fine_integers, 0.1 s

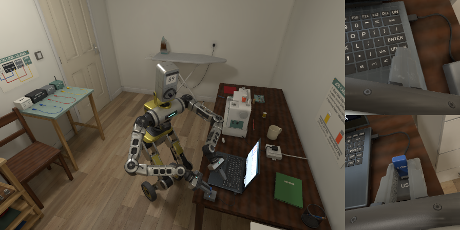R 598 -139 64, 78 39 -49, 45 -89 0, 17. L 608 -2 63, 67 3 -74, 5 -100 0, 0. Base. Camera 991 -748 1090, -62 54 -57, 67 75 -3
59751,-13906,6354,-24598,-5827,-14394,1674,60842,-227,6288,-29203,-698,-11183,0,0,0,0

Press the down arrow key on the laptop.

59758,-13907,5216,-24672,-5836,-14239,0,60850,-240,6285,-29205,-695,-11179,0,6,15,1
